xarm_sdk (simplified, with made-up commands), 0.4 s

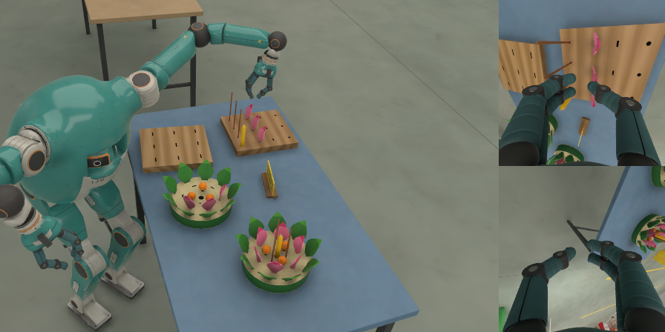R 462 -403 1011, 27 30 -91, 22 90 37, 17, tips 0 -18 146, 12 16 146, -12 17 146. L 323 616 945, -18 -21 -96, 62 74 -27, 17, tips 0 17 146, 12 -17 147, -12 -17 147. Base. Camera 1225 -843 2024, -40 65 -65, 81 58 8
right.set_servo_cartesian([462.1, -402.6, 1011.4, 158.1, 10.2, 162.0])
right.set_gripper_position(116)
right.move_thumb(0.0, -17.8, 145.9)
right.move_index(11.5, 16.3, 146.4)
right.move_middle(-11.5, 16.8, 146.2)
left.set_servo_cartesian([322.8, 615.9, 945.1, -164.2, 0.0, 139.9])
left.set_gripper_position(112)
left.move_thumb(0.0, 17.2, 145.6)
left.move_index(11.5, -16.6, 146.8)
left.move_middle(-11.5, -16.6, 146.7)
base.move(0.0, 0.0, 0.0)

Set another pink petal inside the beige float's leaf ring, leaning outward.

right.set_servo_cartesian([462.4, -402.4, 1011.2, 158.2, 10.2, 162.0])
right.set_gripper_position(117)
right.move_thumb(0.0, -17.0, 145.9)
right.move_middle(-11.5, 16.9, 146.2)
left.set_servo_cartesian([293.5, 670.0, 898.6, -163.1, -0.7, 143.3])
left.set_gripper_position(110)
left.move_thumb(0.0, 17.4, 145.7)
left.move_index(11.5, -16.5, 146.9)
left.move_middle(-11.5, -17.3, 146.8)
base.move(0.0, 0.2, 0.0)
